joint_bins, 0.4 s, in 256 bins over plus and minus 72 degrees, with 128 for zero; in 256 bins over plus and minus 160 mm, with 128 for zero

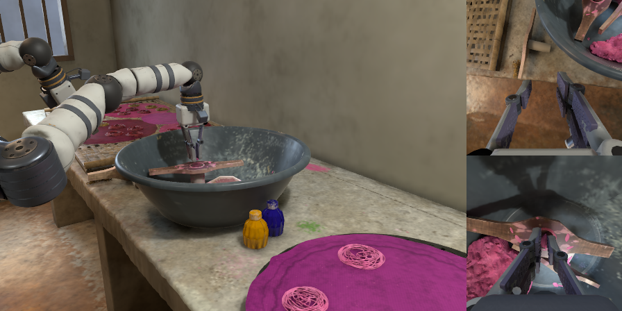R joints 135 -6 -70 45 65 -90 -74, 570 -353 125, 3 0 -100, 62 -79 2, 9. L joints 143 4 96 90 -90 -88 -134, 445 -87 229, 45 -15 -88, -62 -76 -19, 40. Torso joints 350. Camera -543 -709 498, 93 20 -31, 21 -98 -2

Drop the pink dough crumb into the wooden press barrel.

127 126 129 134 128 131 125 18 128 128 128 128 128 128 128 85 128
